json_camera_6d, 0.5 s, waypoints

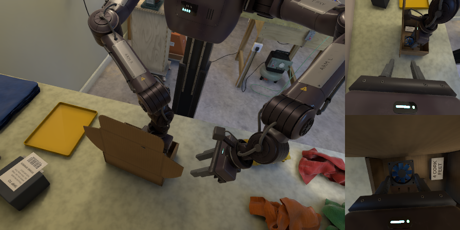R -78 159 771, -20 78 59, -92 -35 16, 64. L 73 142 586, -63 35 69, 35 -67 66, 45. Base. Camera 741, 12 -66 -74
{"right": {"position": [-0.078, 0.159, 0.771], "rotation": [-0.330, 0.514, -0.792, -0.924, -0.350, 0.158], "gripper": 0.064}, "left": {"position": [0.073, 0.142, 0.586], "rotation": [-0.691, -0.657, -0.301, 0.349, -0.668, 0.658], "gripper": 0.045}, "base": [0.000, 0.000, 0.000]}

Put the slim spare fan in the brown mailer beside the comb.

{"right": {"position": [-0.084, 0.183, 0.796], "rotation": [-0.324, 0.511, -0.796, -0.927, -0.340, 0.159], "gripper": 0.059}, "left": {"position": [0.073, 0.142, 0.586], "rotation": [-0.696, -0.652, -0.301, 0.342, -0.670, 0.659], "gripper": 0.045}, "base": [0.000, 0.001, 0.001]}
